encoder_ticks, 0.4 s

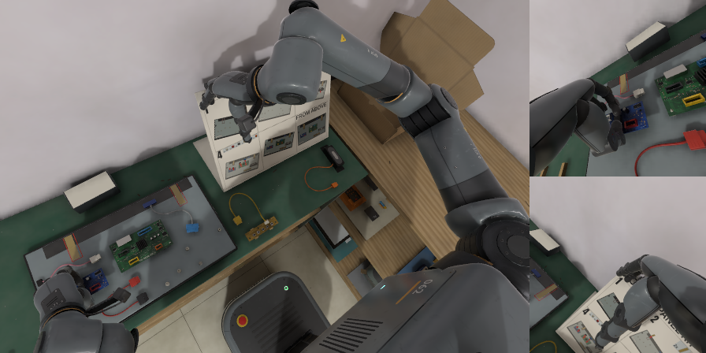R joints 75 45 -45 96 -119 87 -135, 570 2 274, 0 0 -100, 97 25 0, 96, tips 17 -13 122, 29 106 123, 6 107 125, -18 107 121. L joints -27 70 -1 127 26 -54 60, 458 419 33, 5 1 -100, -95 -30 -5, 0, tips 17 -36 107, 25 -60 109, 6 -45 64, -13 -42 57. Torso joints 615. Base. Camera 280 197 733, 27 -37 -89, -54 -82 18
2904,2561,1534,3142,689,3041,508,96,17,-13,122,29,106,123,6,107,125,-18,107,121,1745,2842,2034,3497,2341,1433,2728,0,17,-36,107,25,-60,109,6,-45,64,-13,-42,57,615,0,0,2048

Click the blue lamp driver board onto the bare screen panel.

2905,2561,1533,3143,688,3041,508,96,17,-13,122,29,106,124,6,107,125,-18,107,121,1732,2845,2051,3485,2355,1447,2713,0,18,-41,104,25,-55,106,6,-45,64,-13,-42,57,615,0,0,2048
